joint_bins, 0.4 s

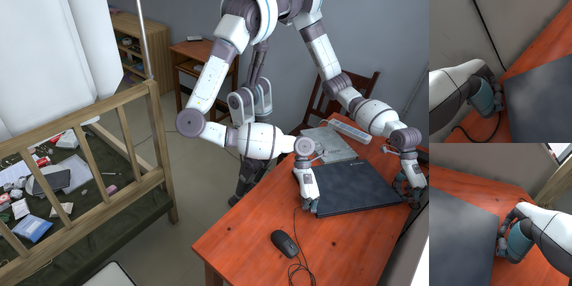R joints 10 48 -30 113 3 -82 87, 520 -382 416, 3 0 -100, 69 -72 3, 1, tips 21 43 134, 28 72 136, 9 56 78. L joints 42 6 -36 67 25 -53 5, 788 -61 413, 2 -9 -100, -89 44 -5, 0, tips 22 -49 133, 27 -71 136, 8 -55 79. Torso joints 563. Base. Camera 728 -1124 1323, -53 55 -64, 72 69 -1

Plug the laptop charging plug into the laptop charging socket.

129 127 127 127 127 127 127 0 130 132 125 129 124 124 128 128 128 128 127 128 129 127 127 129 0 128 125 125 129 131 125 128 128 128 128 128 128 128
